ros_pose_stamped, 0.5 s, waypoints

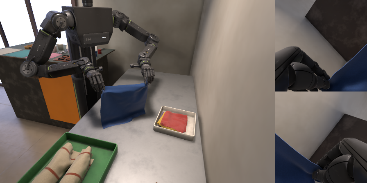R 455 -198 1023, 64 -7 -76, 74 -20 64, 0, tips 14 36 104, 19 44 106, 4 39 105, -11 38 102, -23 40 92. L 562 14 1030, 51 -39 -77, -61 46 -64, 0, tips 12 -36 105, 18 -43 106, 2 -39 106, -11 -38 102, -23 -39 92. Base. Camera 1059 -568 1383, -61 63 -48, 71 70 3
right_pose: {position: {x: 0.4547, y: -0.1981, z: 1.0233}, orientation: {x: 0.734, y: 0.585, z: 0.245, w: 0.242}}
right_gripper: {position: 0.0000}
right_thumb: {thumb_x: 0.0139, thumb_y: 0.0365, thumb_z: 0.1044}
right_index: {index_x: 0.0189, index_y: 0.0438, index_z: 0.1060}
right_middle: {middle_x: 0.0042, middle_y: 0.0388, middle_z: 0.1051}
right_ring: {ring_x: -0.0110, ring_y: 0.0381, ring_z: 0.1017}
right_little: {little_x: -0.0233, little_y: 0.0398, little_z: 0.0920}
left_pose: {position: {x: 0.5622, y: 0.0138, z: 1.0302}, orientation: {x: -0.419, y: 0.842, z: -0.305, w: 0.151}}
left_gripper: {position: 0.0000}
left_thumb: {thumb_x: 0.0122, thumb_y: -0.0362, thumb_z: 0.1054}
left_index: {index_x: 0.0182, index_y: -0.0434, index_z: 0.1059}
left_middle: {middle_x: 0.0020, middle_y: -0.0385, middle_z: 0.1057}
left_ring: {ring_x: -0.0106, ring_y: -0.0380, ring_z: 0.1024}
left_little: {little_x: -0.0226, little_y: -0.0393, little_z: 0.0918}
base: {forward: 0.0000, left: 0.0000, turn_left: 0.000}

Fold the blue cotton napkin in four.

right_pose: {position: {x: 0.4991, y: -0.2219, z: 1.0645}, orientation: {x: 0.734, y: 0.585, z: 0.246, w: 0.243}}
right_thumb: {thumb_x: 0.0158, thumb_y: 0.0598, thumb_z: 0.0930}
right_index: {index_x: 0.0160, index_y: 0.0280, index_z: 0.0987}
right_middle: {middle_x: 0.0039, middle_y: 0.0324, middle_z: 0.1013}
right_ring: {ring_x: -0.0109, ring_y: 0.0386, ring_z: 0.1017}
right_little: {little_x: -0.0232, little_y: 0.0400, little_z: 0.0920}
left_pose: {position: {x: 0.6078, y: -0.0098, z: 1.0708}, orientation: {x: -0.419, y: 0.842, z: -0.305, w: 0.152}}
left_thumb: {thumb_x: 0.0154, thumb_y: -0.0643, thumb_z: 0.0929}
left_index: {index_x: 0.0158, index_y: -0.0260, index_z: 0.0982}
left_middle: {middle_x: 0.0040, middle_y: -0.0317, middle_z: 0.1019}
left_ring: {ring_x: -0.0106, ring_y: -0.0379, ring_z: 0.1024}
left_little: {little_x: -0.0231, little_y: -0.0401, little_z: 0.0918}
base: {forward: 0.0000, left: -0.0001, turn_left: 0.000}
